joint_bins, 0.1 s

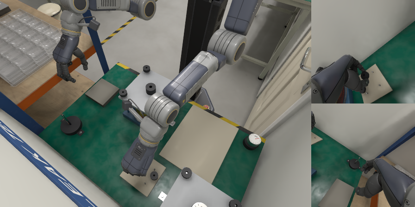R joints -15 18 24 95 3 -76 -8, 535 -205 174, 0 9 -100, 100 -1 0, 52, tips 15 13 125, 24 80 126, 6 80 125, -10 40 66, -22 39 60. L joints 2 39 -14 47 4 -48 7, 668 154 79, 1 0 -100, -100 5 -1, 12, tips 15 -28 124, 16 -65 126, 7 -44 68, -10 -40 60, -21 -39 54. Torso joints 719. Base. Camera 761 305 691, -44 -32 -84, -56 83 -2

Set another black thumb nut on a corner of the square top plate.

128 128 128 128 128 128 128 138 128 128 128 128 128 128 128 128 128 128 128 128 128 128 128 130 119 128 153 126 112 128 0 128 128 128 128 128 128 128 128 126 128 127 127 128 127 127 128 128 128 128
